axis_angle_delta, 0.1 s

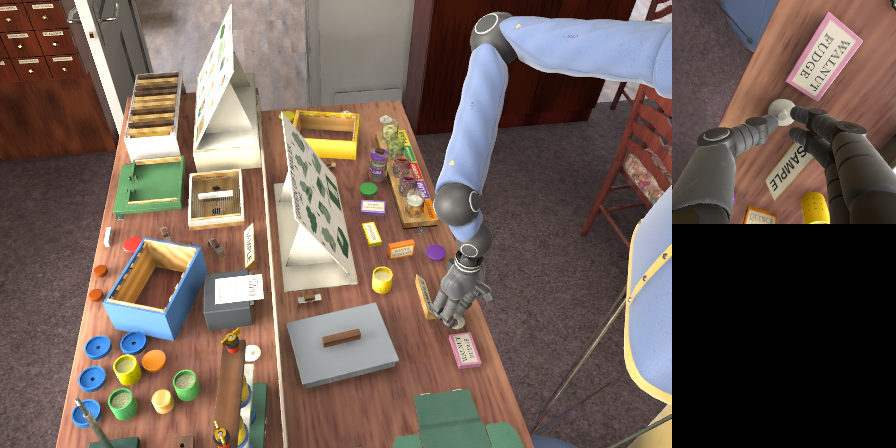R 418 -133 816, 0 0 -100, 52 85 0, 15, tips 0 -19 177, 15 17 179, -15 18 178. Base. Camera 380 728 1956, 26 -65 -72, -93 -38 0

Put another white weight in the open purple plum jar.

position: 0.0 0.0 -1.0; rotation: 0.54 -0.73 0.42 0.1; gripper: 1.5; thumb: 0.0 0.1 0.0; index: 0.0 -0.1 0.0; middle: 0.0 -0.1 0.0
base: 0.0 0.0 0.0
